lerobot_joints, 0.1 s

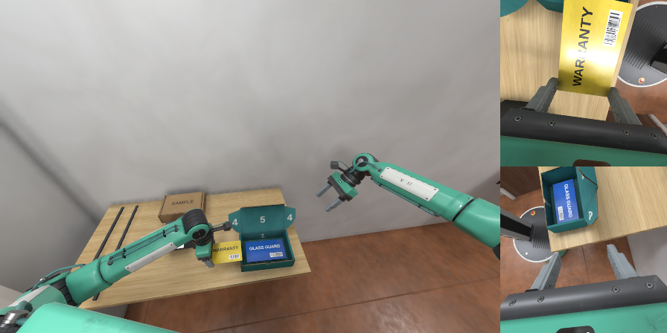R joints 74 42 -84 77 -65 76 -76, 639 -205 241, -22 53 -82, 96 26 -9, 72. L joints 17 44 -43 122 45 -94 159, 418 215 110, 4 -9 -100, -96 -27 -1, 79. Torso joints 794. Base. Head 10 39. Camera 140 14 796, 76 13 -63, 17 -99 0
{"right_j1.pos": 73.7, "right_j2.pos": 42.5, "right_j3.pos": -84.4, "right_j4.pos": 76.7, "right_j5.pos": -65.4, "right_j6.pos": 76.4, "right_j7.pos": -75.8, "right_grip.pos": 65, "left_j1.pos": 17.2, "left_j2.pos": 43.6, "left_j3.pos": -43.1, "left_j4.pos": 121.6, "left_j5.pos": 45.0, "left_j6.pos": -94.1, "left_j7.pos": 158.5, "left_grip.pos": 72, "t1.pos": 794.3, "forward.pos": 0.0, "left.pos": 0.0, "turn_left.pos": 0.0, "pan.pos": 9.6, "tilt.pos": 39.0}

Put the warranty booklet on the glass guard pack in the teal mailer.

{"right_j1.pos": 73.7, "right_j2.pos": 42.5, "right_j3.pos": -84.4, "right_j4.pos": 76.7, "right_j5.pos": -65.4, "right_j6.pos": 76.4, "right_j7.pos": -75.8, "right_grip.pos": 65, "left_j1.pos": 21.6, "left_j2.pos": 35.4, "left_j3.pos": -46.6, "left_j4.pos": 117.7, "left_j5.pos": 42.0, "left_j6.pos": -97.9, "left_j7.pos": 160.5, "left_grip.pos": 70, "t1.pos": 793.6, "forward.pos": 0.0, "left.pos": 0.1, "turn_left.pos": 0.0, "pan.pos": 9.7, "tilt.pos": 39.1}
